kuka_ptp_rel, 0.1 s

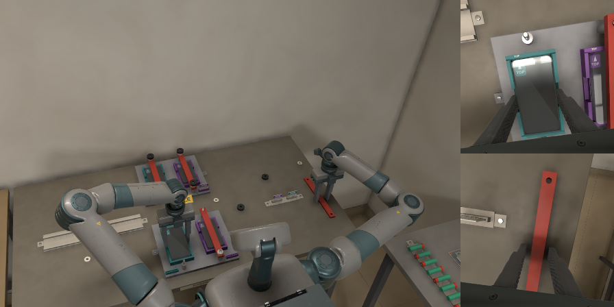R joints 99 82 -88 108 95 -100 31, 474 -543 17, -1 0 -100, -8 -100 0, 42. L joints 124 29 -115 123 112 -70 78, 470 109 44, 0 0 -100, -9 -100 0, 71. Torso joints 508. Base. Camera -544 415 1379, 68 -34 -65, -41 -91 5

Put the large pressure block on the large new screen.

L: GRIP(61.4)
